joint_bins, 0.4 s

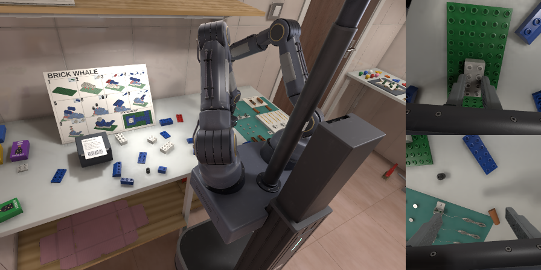R joints -21 48 -19 83 -7 54 77, 542 -140 921, 0 0 -100, 90 43 -1, 103. L joints -35 56 5 109 -38 33 9, 346 -48 837, 1 0 -100, 90 43 1, 25. Torso joints 537. Base. Camera -347 538 1551, 64 -44 -63, -47 -87 13

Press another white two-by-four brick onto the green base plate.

128 128 128 129 128 127 128 240 128 126 129 129 129 130 128 92 129 128 128 128
